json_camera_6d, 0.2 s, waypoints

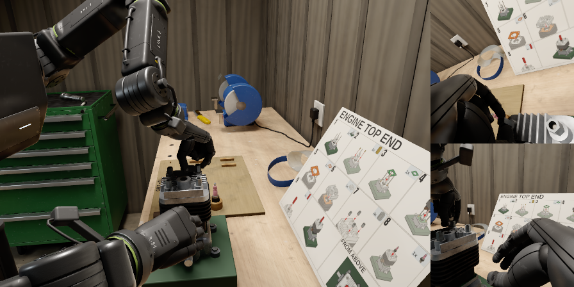R -63 131 475, -2 31 95, 85 -49 18, 11, tips 13 27 105, 18 51 105, 3 51 105, -10 52 102, -23 53 92. L -35 54 637, 4 93 36, -72 27 -64, 6, tips 15 -25 90, 15 -50 92, 6 -37 62, -8 -34 55, -18 -33 50. Base. Camera 462, -4 -94 -35
{"right": {"position": [-0.063, 0.131, 0.475], "rotation": [-0.520, -0.815, 0.255, 0.854, -0.489, 0.178], "gripper": 0.011, "thumb": [0.013, 0.027, 0.105], "index": [0.018, 0.051, 0.105], "middle": [0.003, 0.051, 0.105], "ring": [-0.010, 0.052, 0.102], "little": [-0.023, 0.053, 0.092]}, "left": {"position": [-0.035, 0.054, 0.637], "rotation": [0.693, 0.232, -0.682, -0.720, 0.272, -0.639], "gripper": 0.006, "thumb": [0.015, -0.025, 0.090], "index": [0.015, -0.050, 0.092], "middle": [0.006, -0.037, 0.062], "ring": [-0.008, -0.034, 0.055], "little": [-0.018, -0.033, 0.050]}, "base": [0.000, 0.000, 0.000]}

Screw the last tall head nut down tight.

{"right": {"position": [-0.063, 0.130, 0.476], "rotation": [-0.520, -0.815, 0.257, 0.854, -0.488, 0.179], "gripper": 0.011, "thumb": [0.013, 0.027, 0.105], "index": [0.018, 0.051, 0.106], "middle": [0.003, 0.051, 0.105], "ring": [-0.010, 0.051, 0.102], "little": [-0.023, 0.054, 0.092]}, "left": {"position": [-0.034, 0.055, 0.636], "rotation": [0.661, 0.245, -0.709, -0.749, 0.262, -0.608], "gripper": 0.004, "thumb": [0.015, -0.025, 0.090], "index": [0.015, -0.045, 0.092], "middle": [0.006, -0.037, 0.062], "ring": [-0.008, -0.034, 0.055], "little": [-0.017, -0.033, 0.050]}, "base": [0.000, 0.000, 0.000]}
